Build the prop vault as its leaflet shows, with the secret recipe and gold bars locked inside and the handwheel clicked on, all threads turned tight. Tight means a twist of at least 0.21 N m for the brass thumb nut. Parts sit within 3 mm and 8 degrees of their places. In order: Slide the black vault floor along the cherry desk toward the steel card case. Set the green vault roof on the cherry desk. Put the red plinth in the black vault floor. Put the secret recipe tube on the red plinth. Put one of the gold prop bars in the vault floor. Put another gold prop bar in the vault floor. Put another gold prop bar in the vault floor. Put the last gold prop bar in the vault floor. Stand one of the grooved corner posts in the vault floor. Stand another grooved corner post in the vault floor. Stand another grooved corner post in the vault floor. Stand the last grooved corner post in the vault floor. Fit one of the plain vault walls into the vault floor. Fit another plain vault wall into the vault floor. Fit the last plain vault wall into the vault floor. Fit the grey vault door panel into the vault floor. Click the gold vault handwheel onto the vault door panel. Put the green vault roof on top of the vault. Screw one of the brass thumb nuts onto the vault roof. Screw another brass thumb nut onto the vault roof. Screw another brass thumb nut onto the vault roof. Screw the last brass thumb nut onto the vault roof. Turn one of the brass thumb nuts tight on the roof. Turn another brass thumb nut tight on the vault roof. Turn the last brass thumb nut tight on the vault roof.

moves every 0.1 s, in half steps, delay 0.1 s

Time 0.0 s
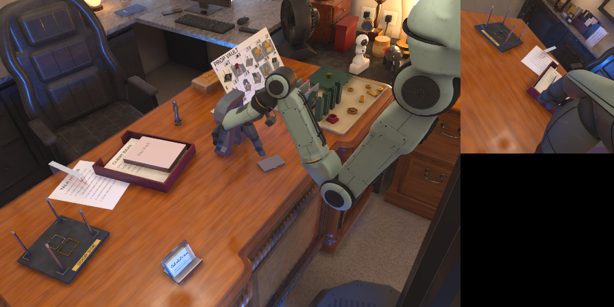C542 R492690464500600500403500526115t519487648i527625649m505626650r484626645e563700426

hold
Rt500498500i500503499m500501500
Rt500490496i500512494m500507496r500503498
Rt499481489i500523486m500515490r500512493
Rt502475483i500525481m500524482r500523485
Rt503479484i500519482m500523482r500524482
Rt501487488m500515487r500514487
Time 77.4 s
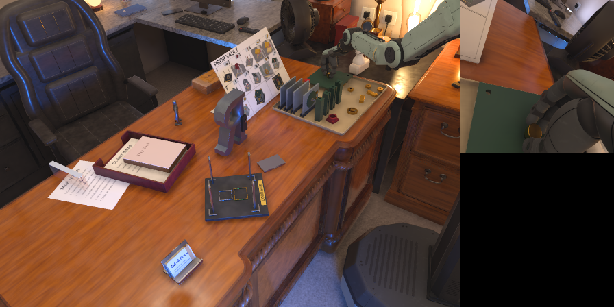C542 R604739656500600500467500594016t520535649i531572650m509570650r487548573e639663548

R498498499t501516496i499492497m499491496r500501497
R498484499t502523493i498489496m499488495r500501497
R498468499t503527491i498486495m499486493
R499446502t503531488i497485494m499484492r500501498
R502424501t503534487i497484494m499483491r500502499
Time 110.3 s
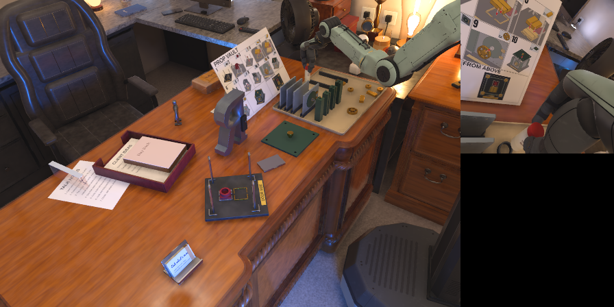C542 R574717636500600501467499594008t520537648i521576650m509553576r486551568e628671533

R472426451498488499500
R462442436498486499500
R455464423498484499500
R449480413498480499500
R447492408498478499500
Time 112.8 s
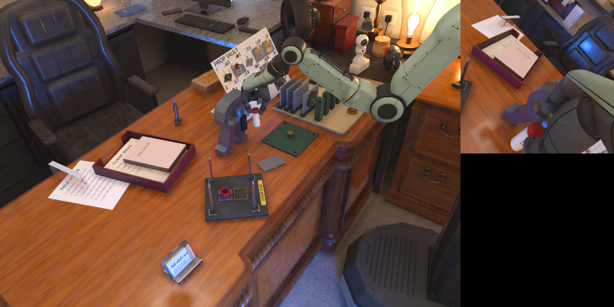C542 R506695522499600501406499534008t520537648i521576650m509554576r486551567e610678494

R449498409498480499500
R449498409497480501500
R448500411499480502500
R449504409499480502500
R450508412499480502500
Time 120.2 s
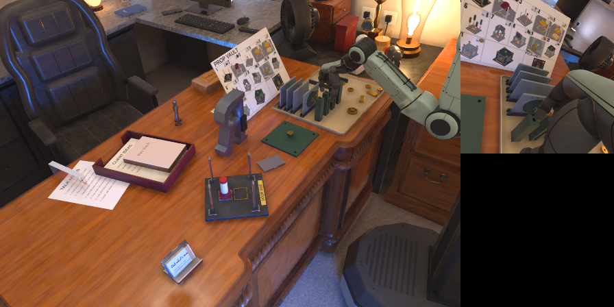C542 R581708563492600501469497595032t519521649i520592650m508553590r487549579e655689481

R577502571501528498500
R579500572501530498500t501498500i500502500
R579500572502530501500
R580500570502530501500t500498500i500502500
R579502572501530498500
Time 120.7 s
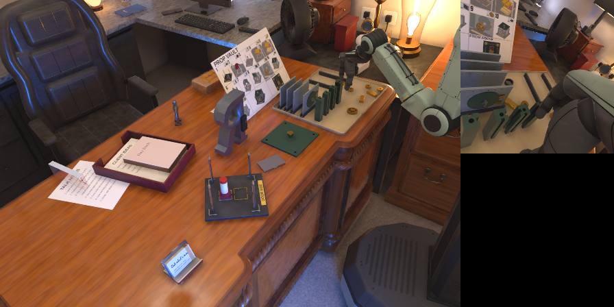C542 R604708584491600503498497600035t520518649i520594650m508553590r487549579e653689485

R579504572501528498500i500501500
R577510571500528500500t500499500i500501500
R573524567502528501500t500499500i500501500
R565540560503524499500t500498500i500501500
R552562546501520498500i500501500
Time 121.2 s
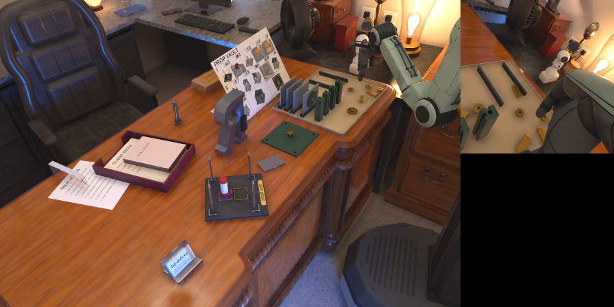C542 R625710603491599505524498597038t519517649i520595650m508553590r487549579e651688494

R538574534501516498500t500499500
R524578522503510499500
R514572512
R507556504503502499500
R502538501
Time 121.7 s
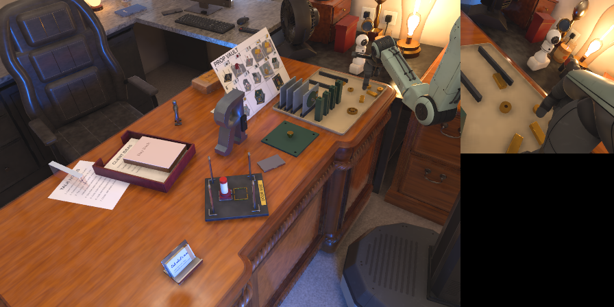C542 R635729611491599506535498594039t520516649i520596650m508553590r487549579e652688496

R500528500
R500526500
R500516500
R501506498
hold
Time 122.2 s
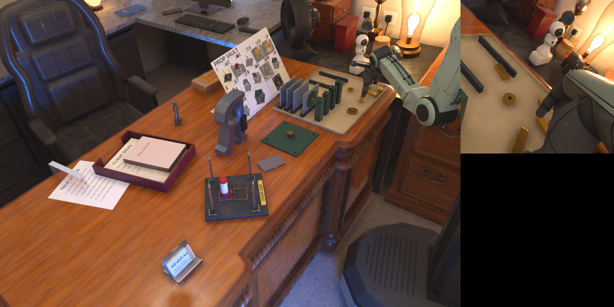C542 R635736612492599506536497593039t520516649i520596650m508553590r487549579e652688494

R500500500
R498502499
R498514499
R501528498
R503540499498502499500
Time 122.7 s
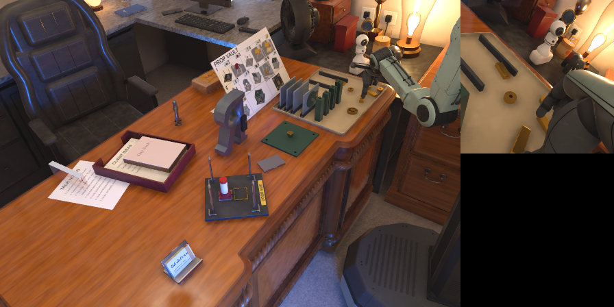C542 R635739611492599507536497593039t520516649i520596650m508553590r487549579e652688494

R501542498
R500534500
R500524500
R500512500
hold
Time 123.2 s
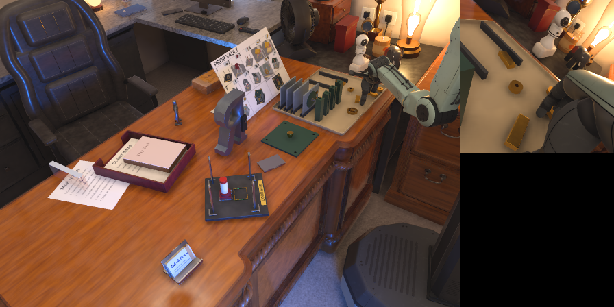C542 R635747612492600506536497593040t519515649i520596650m508553590r487549579e652688494

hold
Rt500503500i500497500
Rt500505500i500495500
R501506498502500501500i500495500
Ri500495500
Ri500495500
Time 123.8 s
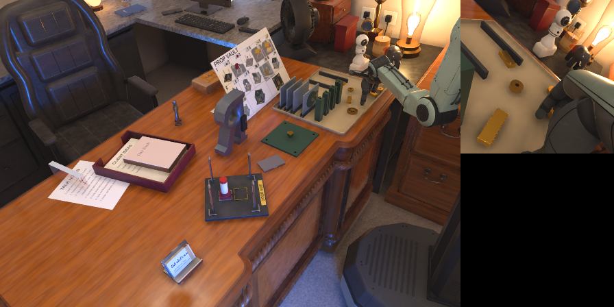C542 R635747611491599506536498593037t519516649i520592650m508553590r487549579e652688494

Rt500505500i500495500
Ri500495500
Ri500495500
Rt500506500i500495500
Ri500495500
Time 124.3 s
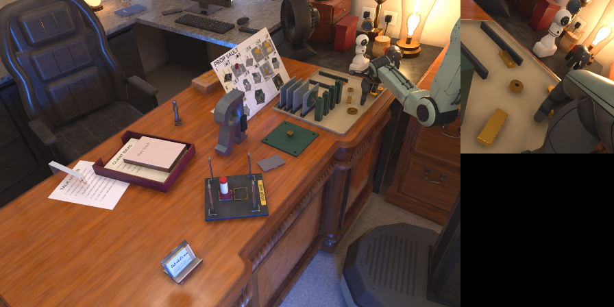C542 R635747611491599506537498593033t519517649i520585650m508553590r487549579e652688494

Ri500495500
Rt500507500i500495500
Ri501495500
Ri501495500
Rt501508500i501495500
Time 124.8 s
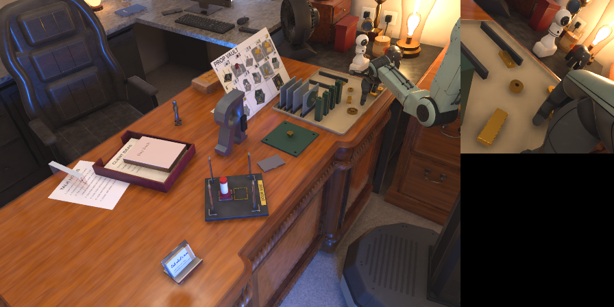C542 R635747611491599505537498593029t519517649i520579650m508553590r487549579e652688494

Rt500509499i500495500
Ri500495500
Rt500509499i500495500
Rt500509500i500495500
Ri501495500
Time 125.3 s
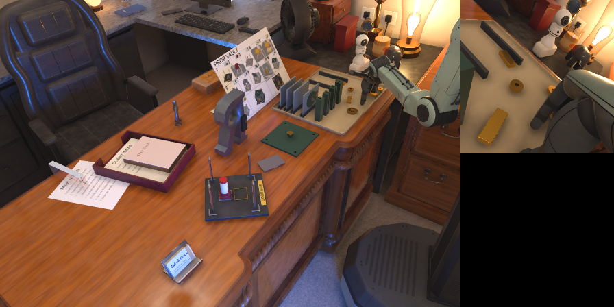C542 R635747611491599505537498593023t519519649i521570650m508553590r487549579e652688494

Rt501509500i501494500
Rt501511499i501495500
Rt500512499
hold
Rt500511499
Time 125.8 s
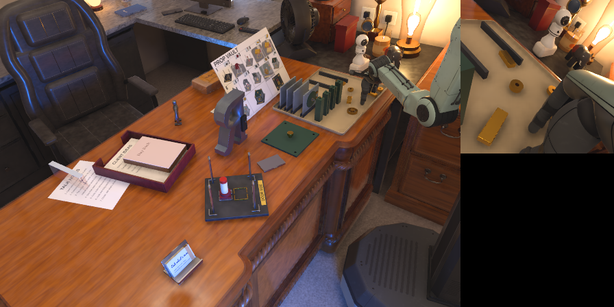C542 R635747611491599505537498593017t519522649i523563651m508553590r487549579e652688494

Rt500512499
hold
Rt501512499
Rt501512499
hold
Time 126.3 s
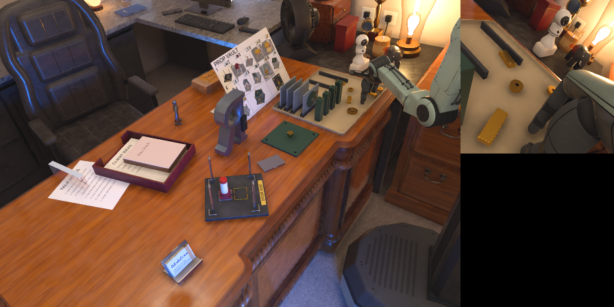C542 R635747611491599505537498593011t519527650i523562650m508553590r487549579e652688494

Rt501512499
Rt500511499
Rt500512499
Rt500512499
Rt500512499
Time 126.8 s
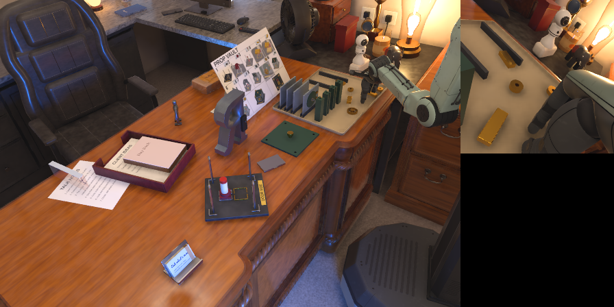C542 R635747611491599506536498593005t519533650i523562650m508553590r487549579e652688494

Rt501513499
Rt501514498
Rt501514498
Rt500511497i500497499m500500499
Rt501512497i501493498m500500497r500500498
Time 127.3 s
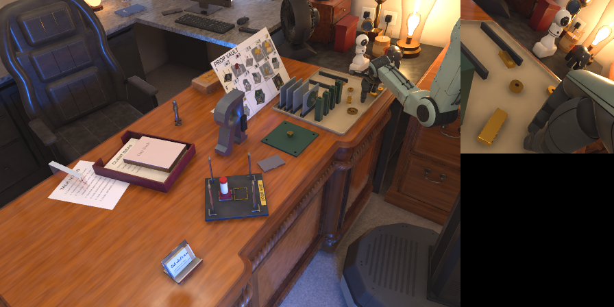C542 R635747611491599506536498593000t519541650i523562650m508553590r487549579e652688494

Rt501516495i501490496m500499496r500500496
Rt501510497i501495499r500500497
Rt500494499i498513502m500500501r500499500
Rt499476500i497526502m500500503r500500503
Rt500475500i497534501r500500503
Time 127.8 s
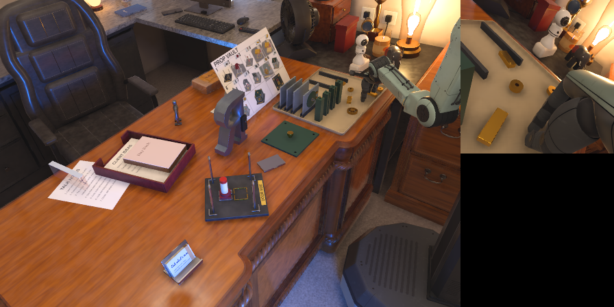C542 R635747611491599506536498593000t520543648i522565650m508552587r487548577e652688494

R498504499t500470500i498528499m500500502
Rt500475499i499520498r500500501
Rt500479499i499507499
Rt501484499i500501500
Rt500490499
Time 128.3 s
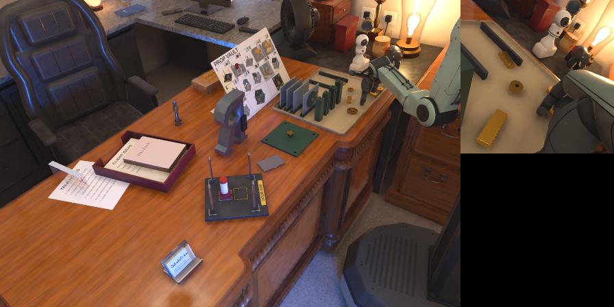C542 R635747612491599506536497593045t519511648i519599650m508552590r487548580e652688494

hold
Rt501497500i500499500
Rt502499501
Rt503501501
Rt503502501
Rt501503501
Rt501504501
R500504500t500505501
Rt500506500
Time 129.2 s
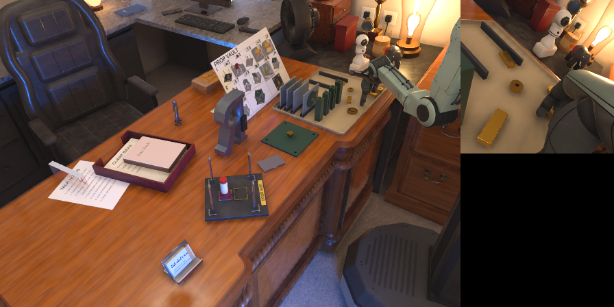C542 R635747611491599506536498593045t520510649i519597650m508552590r487548580e652688494

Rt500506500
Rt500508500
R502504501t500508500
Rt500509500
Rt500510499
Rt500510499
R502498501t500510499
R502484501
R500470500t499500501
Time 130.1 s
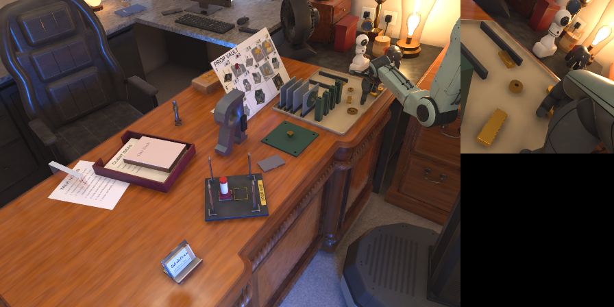C542 R635746611491599506536498593035t520520648i519597650m508552590r487548580e652688494

R498462499t499495501
R498462499t500494501
R498466499
R500478500
hold
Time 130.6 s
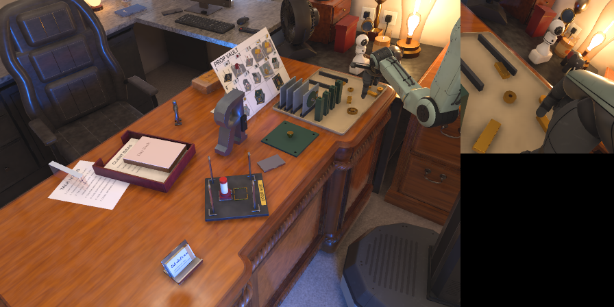C542 R635737611492599507536497593039t520516649i519597650m508552590r487548580e652688494

R500498500
hold
hold
R495490502
R487480500
R475482500500498500500
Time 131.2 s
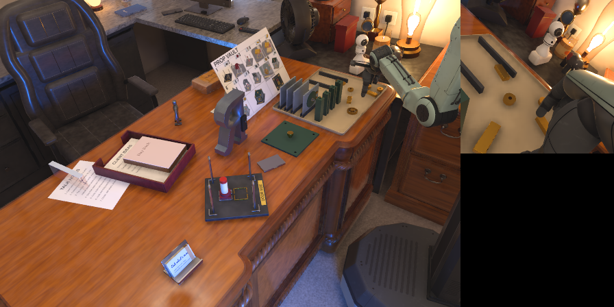C542 R634735611492599506536497593039t520516649i519597650m508552590r487548580e652688494

R466488500
R465494502
R472500501
R469506499500498500500
R464510499
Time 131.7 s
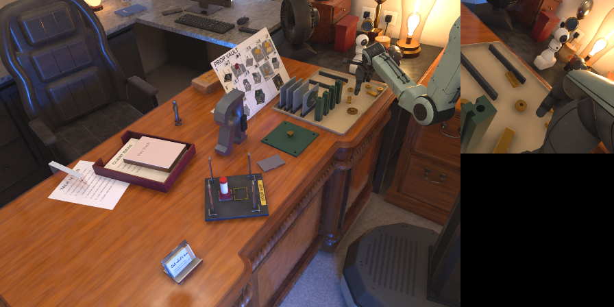C542 R627733612492599506536497593039t520516649i519597650m508552590r487548580e650688496

R473516499500498500500
R484518500
R493512501
hold
hold
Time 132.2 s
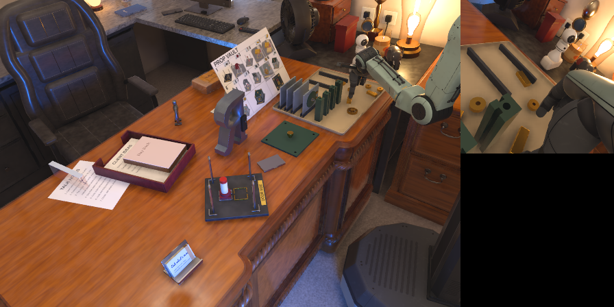C542 R621736612492599506534497594039t520516649i519597650m508552590r487548580e649687497

R501514498
R500530500
R500540500
R500540500
R500534500
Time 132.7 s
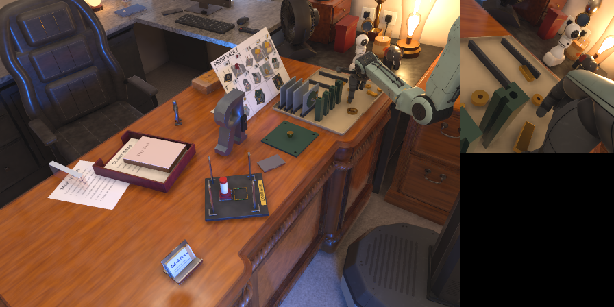C542 R621743612492599506534497594039t520516649i519597650m508552590r487548580e649687497

R500524500
R500512500
R501506498
hold
Rt500502500i500498500
Rt500506500i500495500
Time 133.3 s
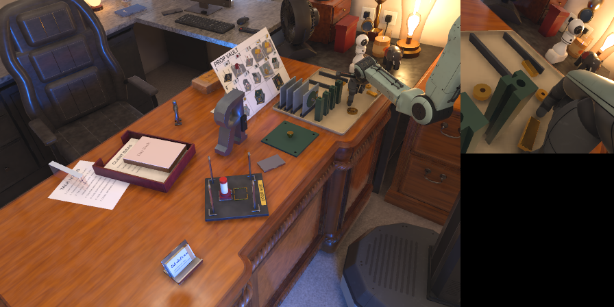C542 R621747612491599506534497594040t519515649i519597650m508552590r487548580e649687498

Ri500495500
Rt500505500i500495500
Rt500505500i500495500
R502506501i500495500
Ri500495500
Rt500506500i500501500
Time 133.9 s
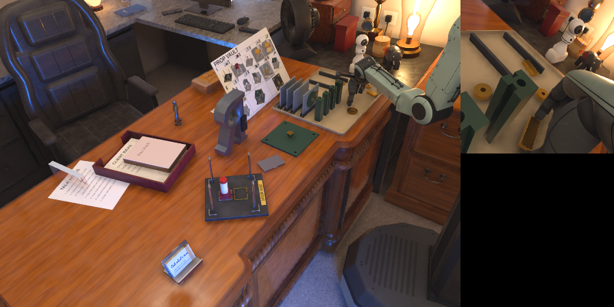C542 R621747611491599506534498594035t519517649i520589650m508552590r487548580e649687498

hold
Ri500502500
hold
Rt500507500
hold
hold
Rt500507499
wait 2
Rt500504500i500498500
Rt500508499i500494499m500500498r500500498
Rt501512499i501491499m500499496r500500496
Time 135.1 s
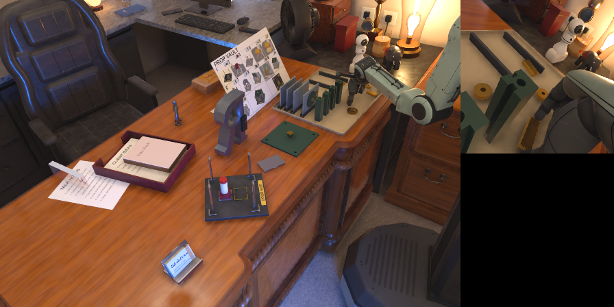C542 R621747611491599506535498594033t519518649i520589650m508552590r487548580e649687498

Rt501513498i501491498
Rt501513499i501492499m500500496r500500496
Rm500500496r500500497
Rm500500496r500500497
Rt501514498i501493499m500500496r500501497
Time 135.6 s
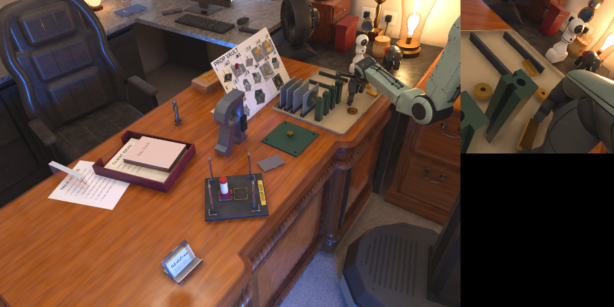C542 R621747611491599505534498594029t520519649i520584649m508552583r487548574e649687498

Ri501492499m500500496r500501497
Rm500500496r500501497
R502502501
R502490501m500501498r500501497
R501472503
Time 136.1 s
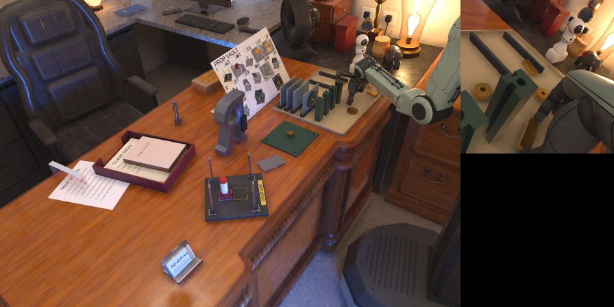C542 R621747611491599506534498594028t520521649i520585650m508552578r486550570e649687497

R499450502
R498434499i501490498m500502499r500501499
R498414499
R500400500
R498398499
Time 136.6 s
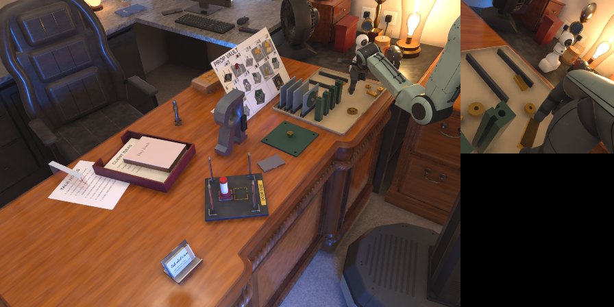C542 R621732611492599507535497594029t520522649i520586650m508554576r486551567e649687498

R496406495
R491424484499498502500
R482444470
R471468448501496503500
R460484431503494504500
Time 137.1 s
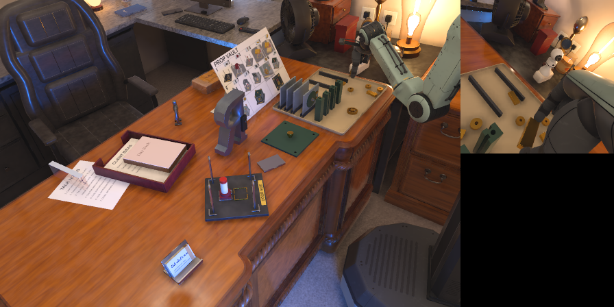C542 R618709607490599507534496594029t520522649i520586650m508554576r486551567e647687500

R453496415503494504500
R447500408502494505500
R447500405502492505500
R447500405503492506500
R447502405503494506500
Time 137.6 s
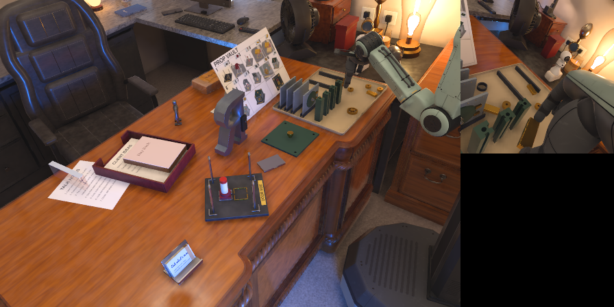C542 R604707583486599510528494596029t520522649i520586650m508554576r486551567e652689485

R445502404502492505500
R445502404501492507500
R445502404501492507500
R444502406500492504500
R440500409500492504500
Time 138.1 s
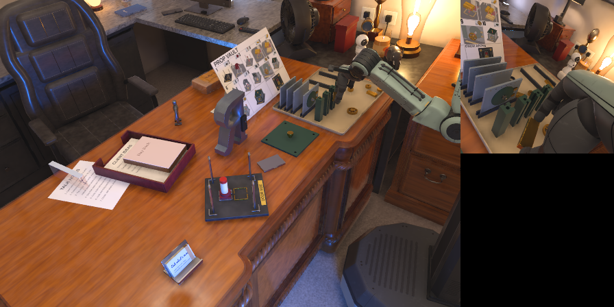C542 R590708560481597513523492597029t520522649i520586650m508554576r486551567e663689476

R437502411500492504500
R434502412498492504500t500511499
R428500414496492503500
R427500415497492501500
R423502420497492501500
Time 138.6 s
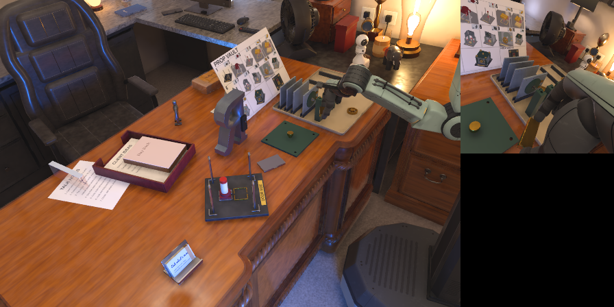C542 R570708534477597513516491598029t519522649i520586650m508554576r486551567e662689480

R422502422496492500500
R420500425496492498500
R416498428496492498500
R414500428495492497500
R412500432496492495500
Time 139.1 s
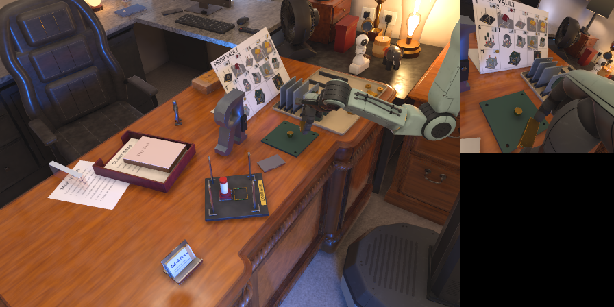C542 R551708515478597511510491599029t519522649i520586650m508554576r486551567e644688481

R411498434496492495500
R410498435494494494500
R411498438494494494500
R411498438496492495500
R412498436496492495500
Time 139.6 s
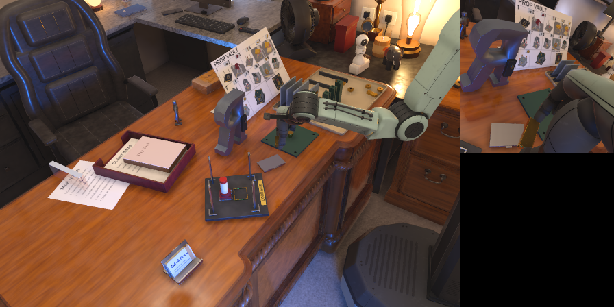C542 R527708497483598506504495600029t519522649i520586650m508554576r486551567e620683476

R412498436496492495500
R412498436496492495500
R414498440497494496500
R426506448497494496500
R440518459497494496500
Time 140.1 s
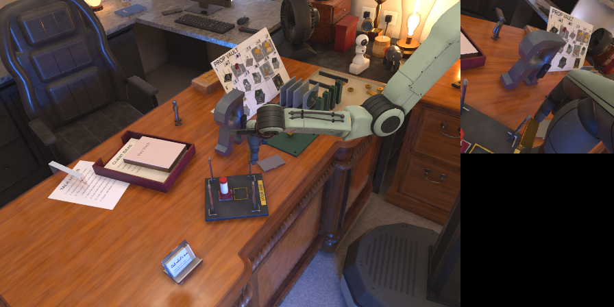C542 R500708479488599503497497600029t519522649i520586650m508554576r486551567e597670467

R461538472
R477558483497498501500
R490582493
R497596501
R501594503
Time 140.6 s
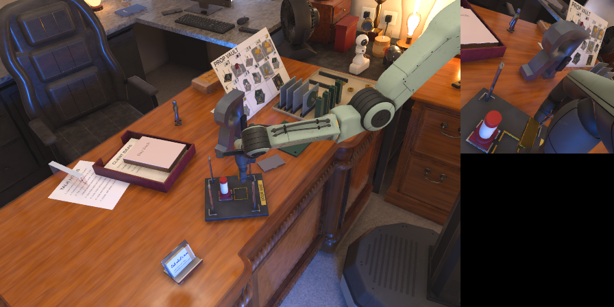C542 R492721473491600501495498600029t519522649i520586650m508554576r486551567e587661463

R502582501
R502560501
R502540501
R499518502
hold
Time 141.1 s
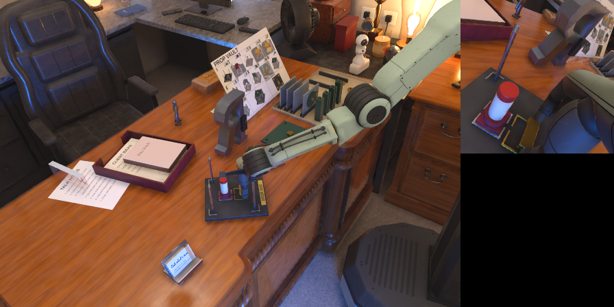C542 R492741473490600501495499600029t519522649i520586650m508554576r486551567e583657462

hold
R502500501
hold
R503504499495500502500
R504506500490502501500
R504506500493502501500
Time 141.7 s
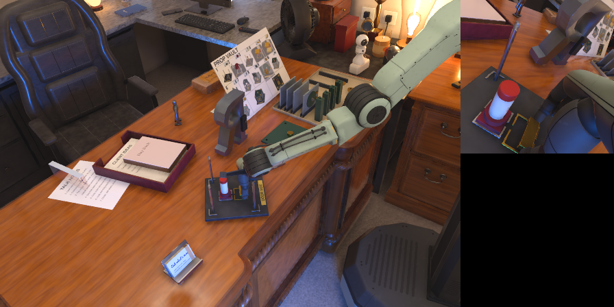C542 R493742473489599499495500600029t519522649i520586650m508554576r486551567e584658463

R500502500497500501500
R502504501
R501504503
R501502503502500501500
R501500503504500500500
